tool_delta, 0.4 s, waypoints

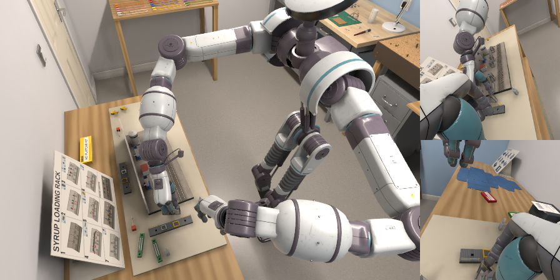R -152 1019 571, 26 97 -4, -7 -3 -100, 2, tips 21 41 153, 24 72 155, 9 54 93. L 10 877 434, 0 100 0, 68 0 -73, 51, tips 22 -22 153, 30 -93 155, 6 -94 155. Base. Camera 1958, -1 74 68, 100 1 0

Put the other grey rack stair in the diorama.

R504501485500500500498t501506499i501495498m500500493 L500500500t500501500m500500500 B500500500
